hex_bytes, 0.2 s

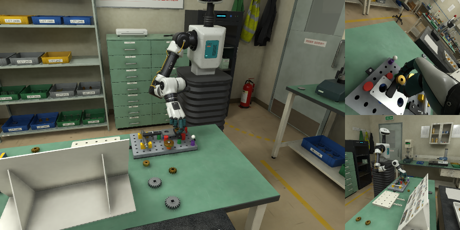R 41 538 921, -2 100 -1, 43 0 -91, 23, tips 15 27 124, 24 64 125, 6 65 125, -10 43 56, -22 42 51. Base. Camera 624, 1 45 89, 100 -3 0

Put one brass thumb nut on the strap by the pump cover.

8027FB81C800800800EB1800800800800800800800800800800800800800800800800800800
